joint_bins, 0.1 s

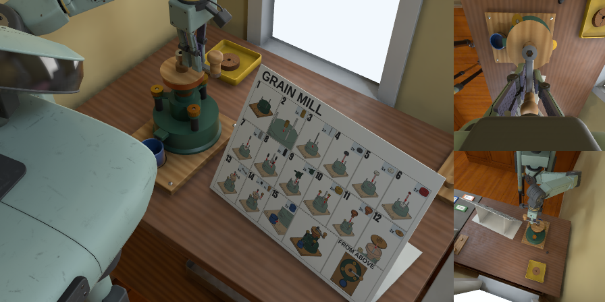R joints -60 116 70 100 61 104 54, 670 24 252, 0 0 -100, 98 -20 0, 13. Torso joints 612. Base. Camera -173 -460 1004, 61 30 -73, 44 -90 -1

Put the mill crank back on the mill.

128 127 128 129 128 127 128 16 128 128 128 128
